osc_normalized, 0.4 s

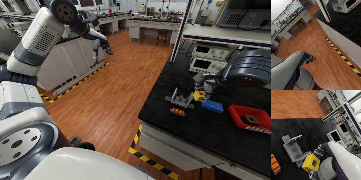R 530 -117 135, 7 -19 -98, 93 36 0, 38, tips 15 19 124, 24 73 125, 6 73 125, -10 42 56, -22 41 51. L 467 392 242, 0 0 -100, -100 0 0, 96, tips 15 12 123, 21 -106 124, 4 -106 125, -13 -107 122, -28 -104 102. Base. Camera 124 36 449, 64 32 -70, 44 -90 0

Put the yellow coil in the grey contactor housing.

[0.095, 0.240, 0.097, 0.008, -0.005, -0.441, 0.51, 0.000, 0.000, 0.000, 0.000, 0.000, 0.000, 0.000, 0.000, 0.000, 0.000, 0.000, 0.000, 0.000, 0.000, 0.000, 0.000, 0.000, 0.000, 0.000, 0.000, 0.000, -1.00, 0.000, 0.000, 0.000, 0.000, 0.000, 0.000, 0.000, 0.000, 0.000, 0.000, 0.000, 0.000, 0.000, 0.000, 0.000, 0.000, 0.000, 0.000]
